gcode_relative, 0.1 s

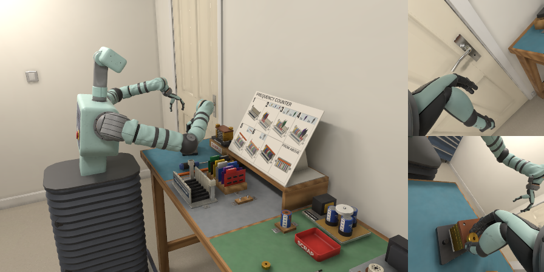R 499 7 96, -1 0 -100, -28 96 0, 17, tips 12 23 104, 19 52 105, 3 54 105. L 562 416 147, 0 0 -100, -100 0 0, 66, tips 13 0 104, 18 -78 105, 3 -79 106. Base. Camera -76 -1472 658, 38 86 -33, 91 -41 -2

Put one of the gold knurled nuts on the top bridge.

T1 G91 G1 X0.0 Y0.0 Z0.0 A0.0 B0.0 C3.5 S17.8
T1 M100 (thumb) 1.0 -1.1 0.0
T1 M100 (index) 0.0 2.2 0.0
T1 M100 (middle) 0.1 2.1 0.1
